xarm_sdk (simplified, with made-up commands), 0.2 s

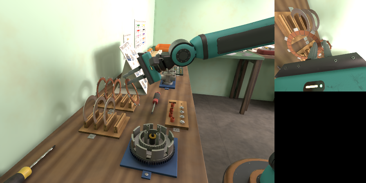R 781 188 166, 85 21 -49, 50 -2 86, 19. Camera 532 744 371, 32 -86 -39, -93 -36 1
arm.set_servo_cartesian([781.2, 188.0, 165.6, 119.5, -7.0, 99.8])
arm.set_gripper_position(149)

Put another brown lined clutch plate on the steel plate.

arm.set_servo_cartesian([750.1, 250.7, 153.3, 142.0, -8.3, 98.4])
arm.set_gripper_position(3)
